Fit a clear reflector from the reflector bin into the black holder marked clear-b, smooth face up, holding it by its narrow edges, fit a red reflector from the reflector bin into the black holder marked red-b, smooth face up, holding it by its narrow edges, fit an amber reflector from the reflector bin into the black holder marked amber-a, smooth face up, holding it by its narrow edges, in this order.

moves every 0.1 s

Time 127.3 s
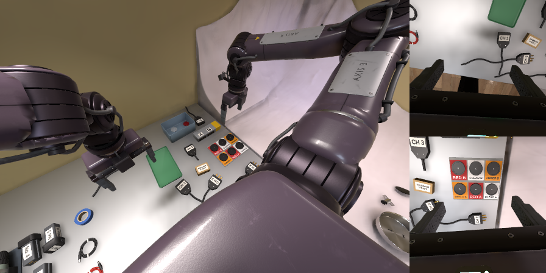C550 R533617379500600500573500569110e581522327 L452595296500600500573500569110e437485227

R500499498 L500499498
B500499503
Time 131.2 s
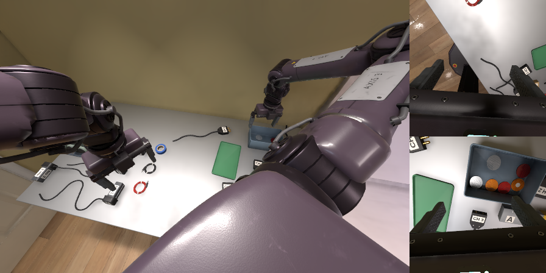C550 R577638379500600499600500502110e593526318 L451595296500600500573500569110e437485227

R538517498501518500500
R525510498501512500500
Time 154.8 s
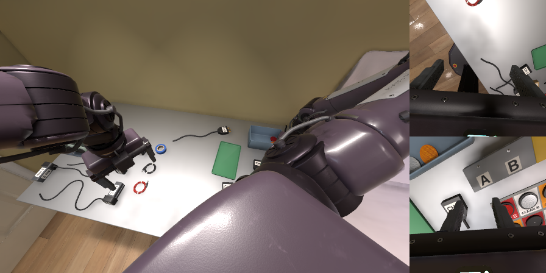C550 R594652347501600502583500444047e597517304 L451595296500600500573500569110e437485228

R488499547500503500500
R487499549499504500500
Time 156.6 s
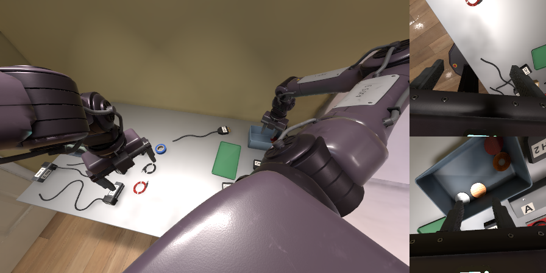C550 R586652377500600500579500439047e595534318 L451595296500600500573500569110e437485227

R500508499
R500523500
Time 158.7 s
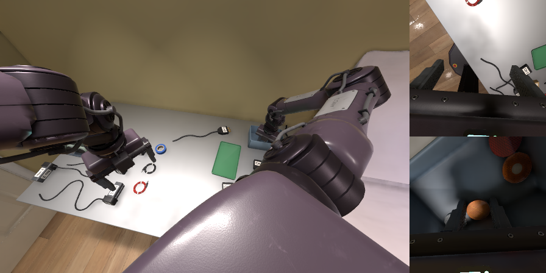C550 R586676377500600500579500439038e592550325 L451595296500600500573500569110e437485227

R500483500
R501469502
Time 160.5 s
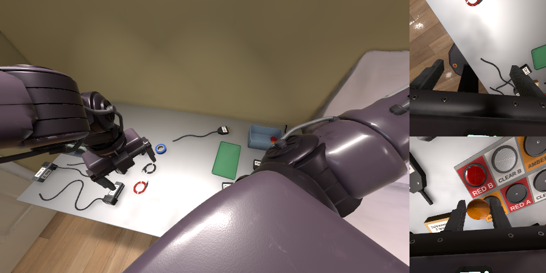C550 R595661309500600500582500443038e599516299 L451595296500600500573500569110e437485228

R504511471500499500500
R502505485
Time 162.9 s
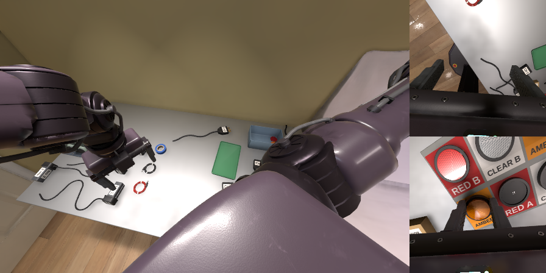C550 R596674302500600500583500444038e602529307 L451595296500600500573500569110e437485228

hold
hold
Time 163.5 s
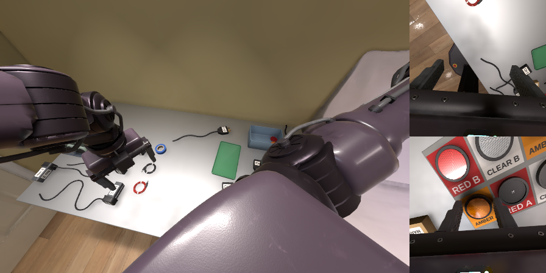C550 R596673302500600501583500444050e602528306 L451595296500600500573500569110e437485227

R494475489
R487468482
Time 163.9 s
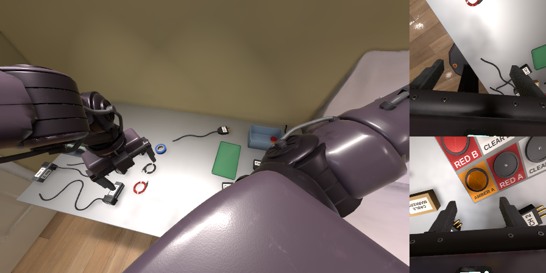C550 R590659293500600500583500444070e599516298 L451595296500600500573500569110e437485228

R483473473
R488482482e489485502
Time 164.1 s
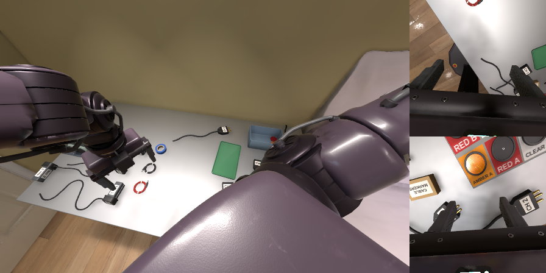C550 R587653288500600501583500444070e597510296 L451595297500600500573500569110e437485228

R494491491
R498498496
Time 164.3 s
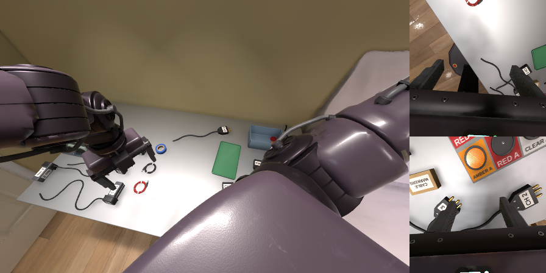C550 R586652287500600500583500444070e595508297 L451595297500600500573500569110e437485228

hold
hold
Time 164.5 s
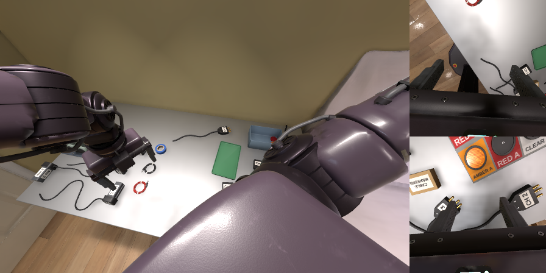C550 R586652286500600500583500444070e595508297 L451595296500600500573500569110e437485228

hold
R500499499
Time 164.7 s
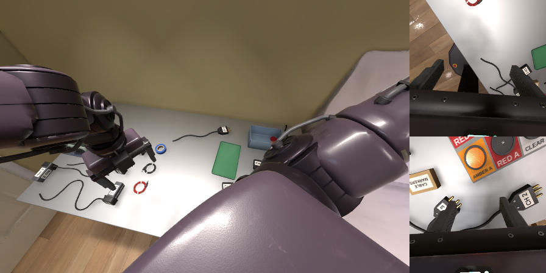C550 R586652286500600500583500444070e595508297 L451595296500600500573500569110e437485228

hold
hold
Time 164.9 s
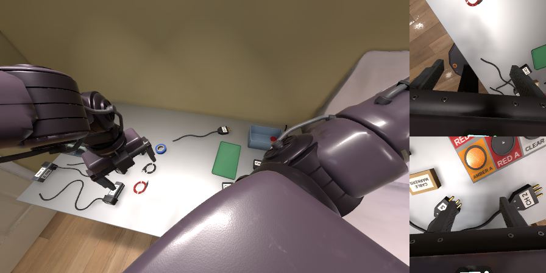C550 R586652286500600500583500444070e595508297 L451595297500600500573500569110e437485228

hold
hold
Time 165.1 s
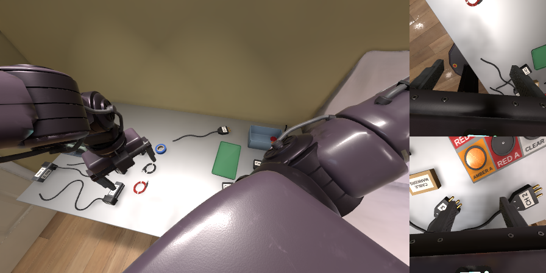C550 R586652286500600500583500444070e595508297 L451595296500600500573500569110e437485228

hold
hold
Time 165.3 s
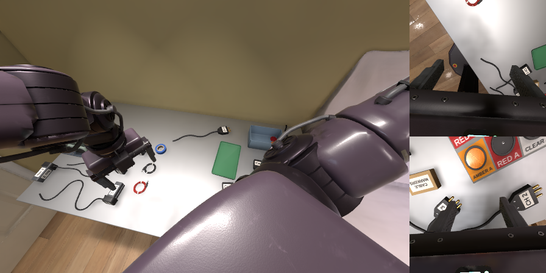C550 R586652286500600500583500444070e595508297 L451595296500600500573500569110e437485228

hold
hold
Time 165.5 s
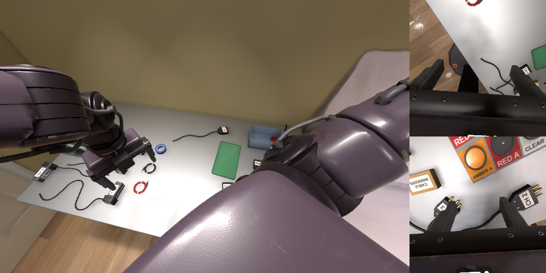C550 R586652286500600500583500444070e595508297 L451595296500600500573500569110e437485228

done
